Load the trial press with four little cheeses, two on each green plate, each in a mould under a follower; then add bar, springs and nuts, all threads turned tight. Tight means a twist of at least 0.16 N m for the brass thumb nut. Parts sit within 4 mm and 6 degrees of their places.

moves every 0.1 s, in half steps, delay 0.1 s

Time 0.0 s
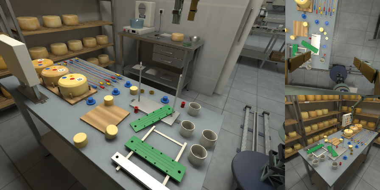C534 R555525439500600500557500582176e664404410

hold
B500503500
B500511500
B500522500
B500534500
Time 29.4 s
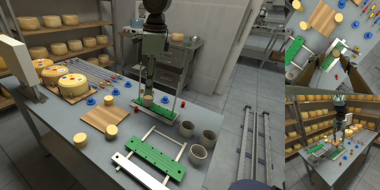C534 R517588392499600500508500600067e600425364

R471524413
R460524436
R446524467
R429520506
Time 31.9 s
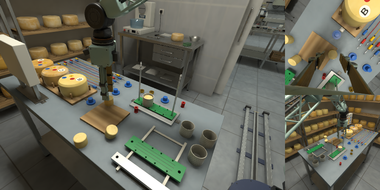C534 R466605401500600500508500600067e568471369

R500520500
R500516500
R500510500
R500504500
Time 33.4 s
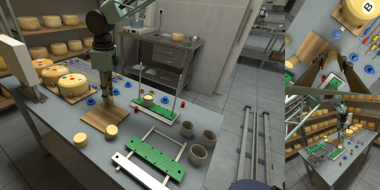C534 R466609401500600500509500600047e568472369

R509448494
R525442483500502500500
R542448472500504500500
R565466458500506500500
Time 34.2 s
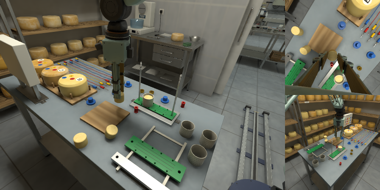C534 R487595387498600501513499599047e583442359

R597496437
R598496439497504495500
R599496445497506495500
R603496452497506495500
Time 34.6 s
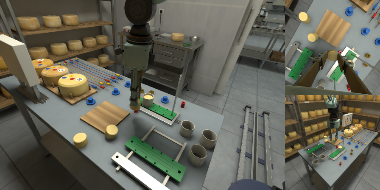C534 R508595375498600501517500599047e594428352

R605496458498506494500
R606496464
R609496465498504494500
R611496466497506495500
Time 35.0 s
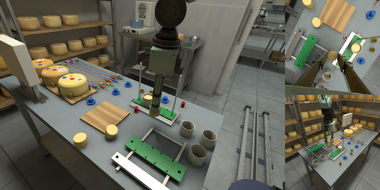C534 R527594367498600501520499598047e602419349

R609498467497506495500
R602500471498504494500
R590502474498504494500
R565506481
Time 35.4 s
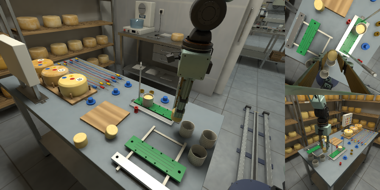C534 R550594360498600501524500597047e613410346

R542512487498502494500
R519512493
R506510498
hold
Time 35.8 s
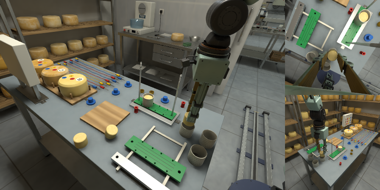C534 R560595357500600500525500597047e616407345

hold
hold
hold
R500500500
hold
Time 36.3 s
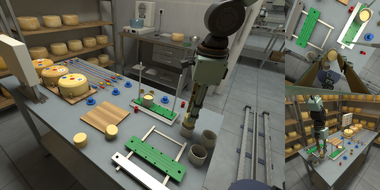C534 R560596357501600500525500597047e615408345

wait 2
R500502500
R500504500
R501510502
R501516502501500502500
R500522500
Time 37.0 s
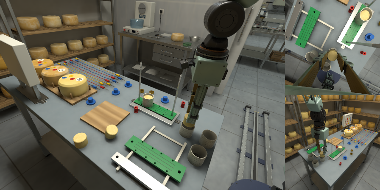C534 R560598357501600500525500597047e613409345

R502524499
R502526499
R502526499
R500524500
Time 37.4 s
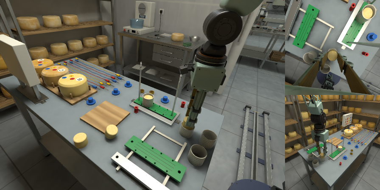C534 R560603357500600500525500597047e609412346

R498520501
R500514500
R500508500
hold
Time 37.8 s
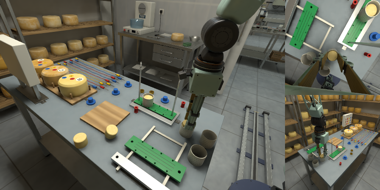C534 R560607357500600500525500597047e607414347

R500500500500500500528
hold
hold
hold
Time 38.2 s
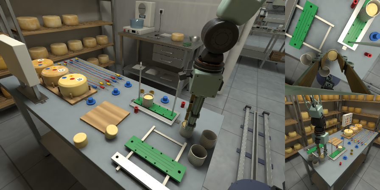C534 R560607357500600500525500597056e607415347

hold
hold
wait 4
R500500500500504500500
R500500500500508500500
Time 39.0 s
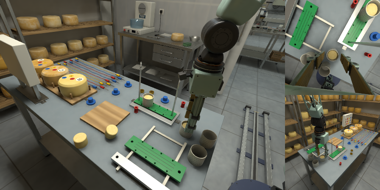C534 R560607357500600500526500596075e607415347

R500500500500514500500
R500502500500518500500
R500508500500518500500
R500514500500516500500
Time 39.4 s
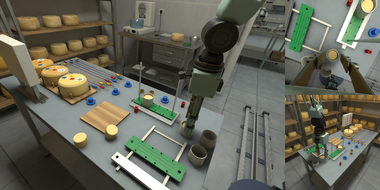C534 R560608357500600500537500593075e606415347

R500520500500510500500
R500522500500506500500
R500518500
R500512500
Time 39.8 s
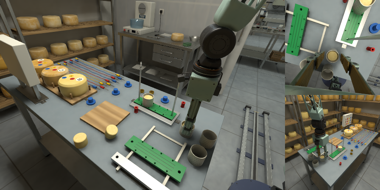C534 R560611357500600500542500591075e604417347

hold
hold
hold
R500500500500500500478
hold
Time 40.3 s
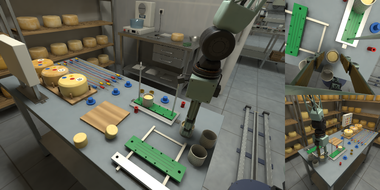C534 R560612357500600500542500591075e603418348

hold
hold
hold
hold
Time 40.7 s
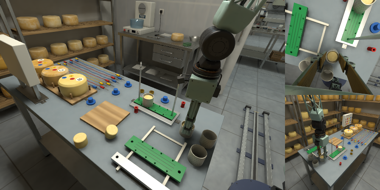C534 R560612357500600500542500591056e603418348

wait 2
R500494500
R500484500
R498466501
R494452502
R480442501500504500500
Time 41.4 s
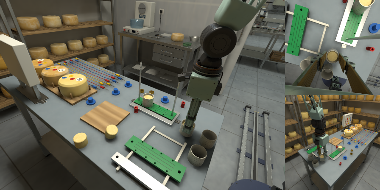C534 R560609357500600500542500591056e605416347

R459446501500506500500
R434458499499506498500
R413474500500506500500
R405484502500506500500
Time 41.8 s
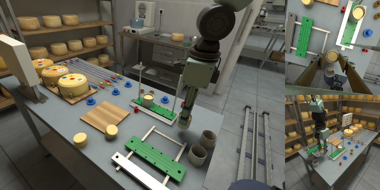C534 R550598357501600500546500589056e608413345

R407488508501506502500
R424488524499506504500
R449490542500506506500
R483488569500506506500
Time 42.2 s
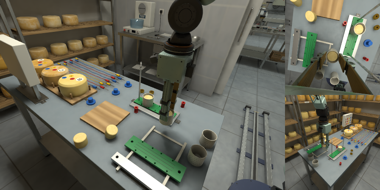C534 R532595360502600500550499587056e602418347

R506488585501506504500
R519492596501508502500
R522496591502508501500
R520510575502506501500
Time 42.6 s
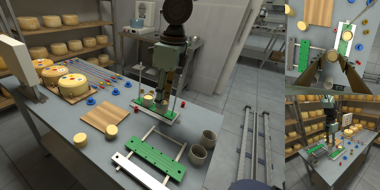C534 R532593376500600499553501585056e605418355

R514524554504504499500
R508536531504504499500
R504536514
R501524502
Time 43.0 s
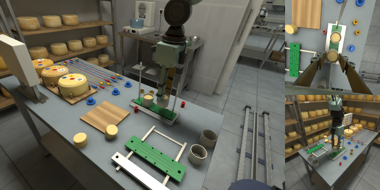C534 R535597388500600499557501582056e605420363

R499512498
hold
hold
hold
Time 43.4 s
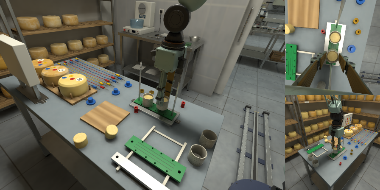C534 R536601388500600500557500582056e603422363

R500502500
R500506500
R500512500
R502518499
R500522500
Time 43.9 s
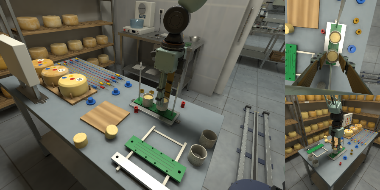C534 R536603388500600500557500582056e602424364

R500522500
R500516500
R500510500
hold
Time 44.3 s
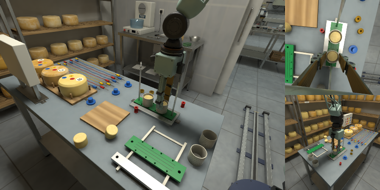C534 R536607388500600500557500582056e600426365

R500502500500500500511
hold
hold
hold
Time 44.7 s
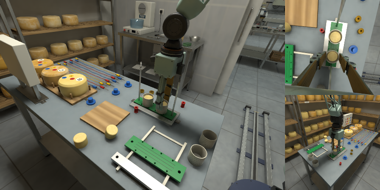C534 R536607388500600500557500582067e599426365

hold
hold
R500490500
R502478501
R503458503
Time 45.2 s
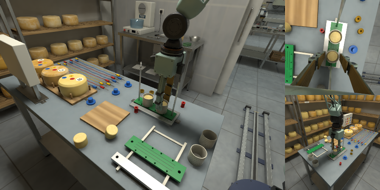C534 R536606388500600500557500582067e600425364

R502444508500500500477
R506444521
R512460538
R518486561
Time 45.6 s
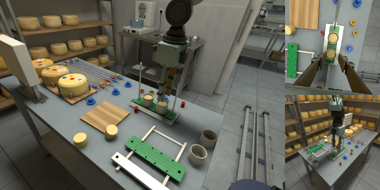C534 R537595392499600500557500582044e607419365

R522506577
R524522585
R526530582
R522540567
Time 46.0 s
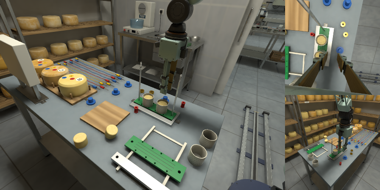C534 R542598409500600499557501582044e609422376

R515548550
R509548527502500499500
R503540512
R501526502
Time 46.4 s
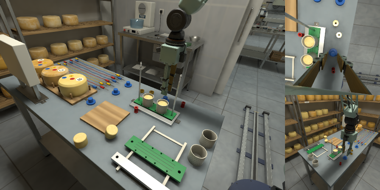C534 R544606416500600499557501582044e607427382

R500514500
hold
hold
hold
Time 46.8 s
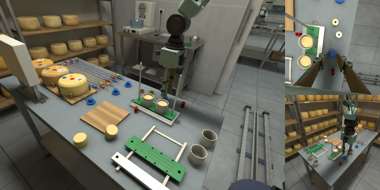C534 R544609416500600500557500582044e605429383

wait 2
R500504500
R500510500
R500520500
R500526500
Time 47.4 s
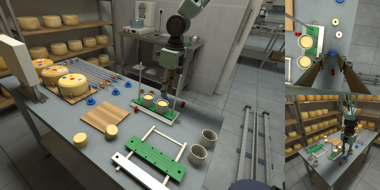C534 R544611416500600500557500582044e604430383

R500528500
R501526502
R500518500
R500512500
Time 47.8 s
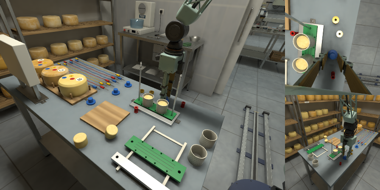C534 R544616416500600500557500582044e601433385

hold
hold
R500500500500500500476
hold
hold
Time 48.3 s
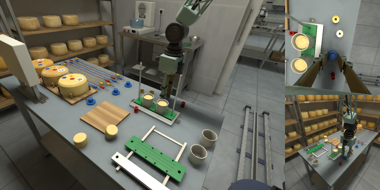C534 R544617416500600500557500582040e601434385

hold
hold
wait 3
R500492500
R500484500
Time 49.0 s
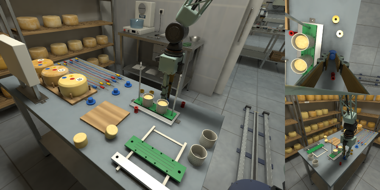C534 R544617416500600500557500582025e601434385

R502464499
R500448500
R495428497
R488422493
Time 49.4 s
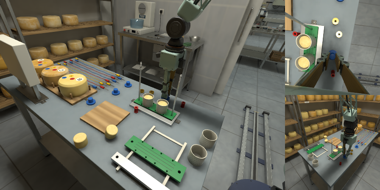C534 R544608416499600500557500582025e606427382

R471430483
R451446472
R431468458
R418480449
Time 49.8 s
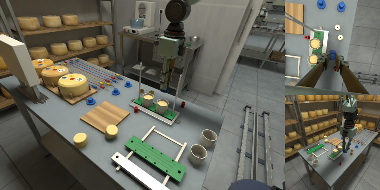C534 R537595412500600500557500582025e607423375

R419492451
R427496457
R446502469
R466508480
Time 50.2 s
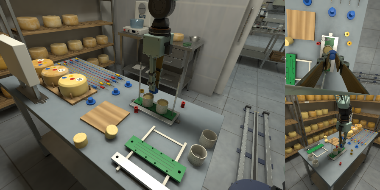C534 R521593402501600500557499582025e599428369

R485512491
R496508499
hold
hold
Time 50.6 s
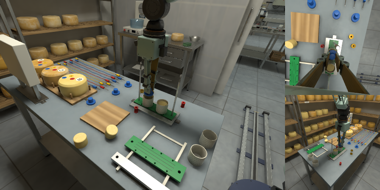C534 R518594400500600500557500582025e598429369

hold
hold
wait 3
R500502500
R500506500
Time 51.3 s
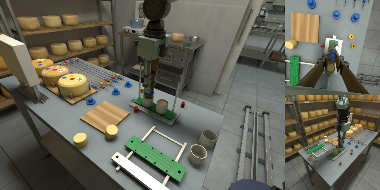C534 R518595400500600500557500582025e598429369

R499512498
R501516498
R500520500
R500522500
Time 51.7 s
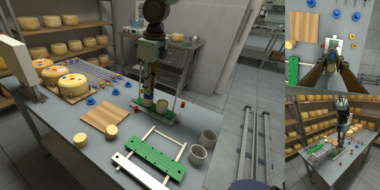C534 R518598400500600500557500582025e597430369

R500518500
R500510500
hold
R500502500500500500511
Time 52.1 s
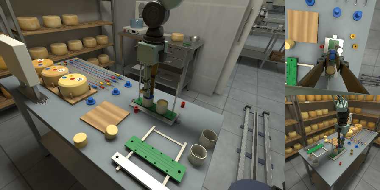C534 R518600400500600500557500582025e596432370

hold
hold
hold
hold
hold
